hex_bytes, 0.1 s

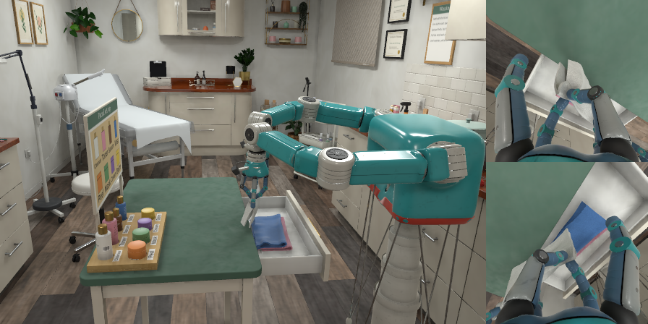R 61 473 1378, -3 100 0, 100 3 -7, 1, tips 0 -8 121, 75 0 121, 0 6 119, -83 0 119. L 46 471 1171, -3 100 1, -100 -3 7, 0, tips 0 9 119, 76 0 122, 0 -5 119, -76 0 122. Base. Camera 1426, 1 29 96, 100 -2 0

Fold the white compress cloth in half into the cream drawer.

8AB7CD81B82B7EB79CFFF8008008008008008008008008008008008007607EE81C7E6800795FFF800800800800800800800800800800800800800800800
